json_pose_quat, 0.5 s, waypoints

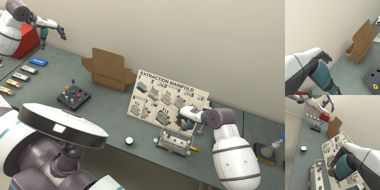R 637 -217 227, 1 4 -100, 33 94 5, 1, tips 22 44 153, 24 73 155, 9 56 79. L 547 638 321, 0 0 -100, -100 0 0, 119, tips 21 14 152, 30 -130 154, 6 -130 154. Camera 39 -313 1063, 56 33 -76, 61 -78 11
{"right": {"position": [0.637, -0.217, 0.227], "rotation": [0.000, 0.169, 0.985, 0.023], "gripper": 0.001, "thumb": [0.022, 0.044, 0.153], "index": [0.024, 0.073, 0.155], "middle": [0.009, 0.056, 0.079]}, "left": {"position": [0.547, 0.638, 0.321], "rotation": [0.000, 0.707, -0.707, 0.000], "gripper": 0.119, "thumb": [0.021, 0.014, 0.152], "index": [0.030, -0.130, 0.154], "middle": [0.006, -0.130, 0.154]}}

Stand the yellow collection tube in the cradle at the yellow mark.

{"right": {"position": [0.637, -0.218, 0.171], "rotation": [0.002, 0.169, 0.985, 0.029], "gripper": 0.000, "thumb": [0.024, 0.063, 0.147], "index": [0.027, 0.054, 0.148]}}
